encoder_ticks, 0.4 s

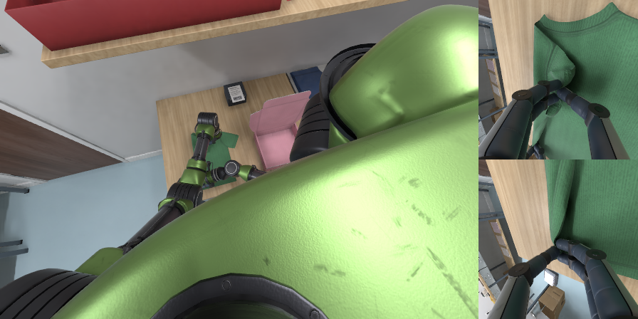R joints -34 -27 105 78 -35 93, 301 57 828, 18 52 -84, -28 -79 -55, 0, tips 0 -6 146, 12 6 147, -12 5 147. L joints -42 23 65 6 -85 113, 489 -73 831, 18 51 -84, -28 -79 -55, 0, tips 0 6 145, 12 -3 147, -12 -4 146. Torso joints 693. Base. Camera 75 -31 1670, 26 -18 -95, -56 -83 0
1660,1744,3242,2932,1645,3108,0,0,-6,146,12,6,147,-12,5,147,1566,2309,2791,2119,1077,3328,0,0,6,145,12,-3,147,-12,-4,146,693,0,0,2048

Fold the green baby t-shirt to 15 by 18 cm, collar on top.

1661,1739,3250,2916,1644,3121,18,0,-21,146,12,22,147,-12,22,146,1565,2308,2797,2124,1079,3330,19,0,23,145,12,-20,146,-12,-22,146,693,0,0,2048
